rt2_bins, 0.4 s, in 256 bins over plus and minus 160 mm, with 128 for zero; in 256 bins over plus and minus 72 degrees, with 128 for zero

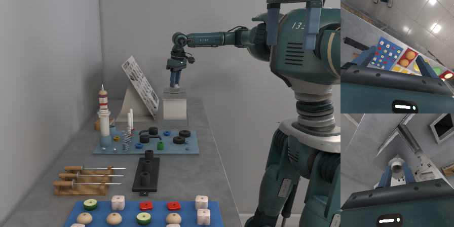R 306 -593 1036, 8 -11 -99, 73 69 -1, 31. L 351 347 1294, 0 0 -100, 0 100 0, 110. Base. Camera 763 942 1341, -26 -93 -27, -96 27 0

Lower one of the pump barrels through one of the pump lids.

0 127 128 128 128 128 128 148 128 128 128 128 128 128 0 128 128 128
